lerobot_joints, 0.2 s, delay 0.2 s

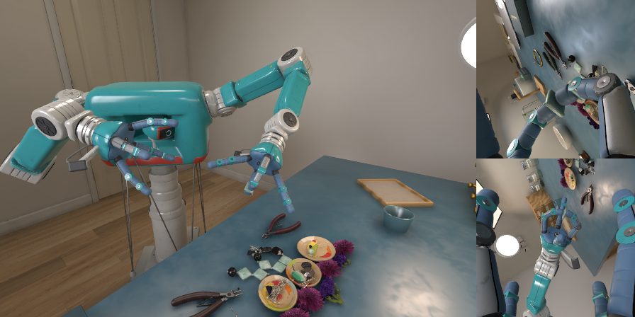R joints 70 12 -31 84 -109 55 50, 544 139 187, 21 92 -34, -93 8 -36, 126, tips 0 -73 123, 72 0 123, 0 72 123, -72 0 123. L joints -56 133 42 106 -115 -6 -105, 562 318 108, 71 -49 -51, -65 -18 -73, 1, tips 0 9 110, 98 0 107, 0 -6 107, -96 0 109. Torso joints 278. Camera 990 261 333, -94 8 -33, 8 100 -1
{"right_j1.pos": 70.1, "right_j2.pos": 12.1, "right_j3.pos": -30.9, "right_j4.pos": 83.5, "right_j5.pos": -109.1, "right_j6.pos": 55.4, "right_j7.pos": 50.2, "right_grip.pos": 100, "right_thumb_x.pos": 0.0, "right_thumb_y.pos": -72.5, "right_thumb_z.pos": 123.2, "right_index_x.pos": 72.4, "right_index_y.pos": 0.0, "right_index_z.pos": 123.3, "right_middle_x.pos": 0.0, "right_middle_y.pos": 72.4, "right_middle_z.pos": 123.3, "right_ring_x.pos": -72.4, "right_ring_y.pos": 0.0, "right_ring_z.pos": 123.3, "left_j1.pos": -56.3, "left_j2.pos": 133.1, "left_j3.pos": 42.2, "left_j4.pos": 106.2, "left_j5.pos": -114.5, "left_j6.pos": -5.6, "left_j7.pos": -104.8, "left_grip.pos": 1, "left_thumb_x.pos": 0.0, "left_thumb_y.pos": 9.1, "left_thumb_z.pos": 109.7, "left_index_x.pos": 97.9, "left_index_y.pos": 0.0, "left_index_z.pos": 106.8, "left_middle_x.pos": 0.0, "left_middle_y.pos": -5.6, "left_middle_z.pos": 107.5, "left_ring_x.pos": -95.8, "left_ring_y.pos": 0.0, "left_ring_z.pos": 109.0, "t1.pos": 277.9}

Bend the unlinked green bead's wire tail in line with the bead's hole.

{"right_j1.pos": 72.3, "right_j2.pos": 6.6, "right_j3.pos": -29.6, "right_j4.pos": 74.0, "right_j5.pos": -111.1, "right_j6.pos": 52.8, "right_j7.pos": 62.0, "right_grip.pos": 100, "right_thumb_x.pos": 0.0, "right_thumb_y.pos": -72.5, "right_thumb_z.pos": 123.2, "right_index_x.pos": 72.3, "right_index_y.pos": 0.0, "right_index_z.pos": 123.3, "right_middle_x.pos": 0.0, "right_middle_y.pos": 72.3, "right_middle_z.pos": 123.3, "right_ring_x.pos": -72.3, "right_ring_y.pos": 0.0, "right_ring_z.pos": 123.3, "left_j1.pos": -54.9, "left_j2.pos": 132.8, "left_j3.pos": 39.2, "left_j4.pos": 108.5, "left_j5.pos": -117.4, "left_j6.pos": -15.4, "left_j7.pos": -102.2, "left_grip.pos": 0, "left_thumb_x.pos": 0.0, "left_thumb_y.pos": -2.9, "left_thumb_z.pos": 100.4, "left_index_x.pos": 98.1, "left_index_y.pos": 0.0, "left_index_z.pos": 106.6, "left_middle_x.pos": 0.0, "left_middle_y.pos": 12.2, "left_middle_z.pos": 89.6, "left_ring_x.pos": -96.1, "left_ring_y.pos": 0.0, "left_ring_z.pos": 108.8, "t1.pos": 277.8}
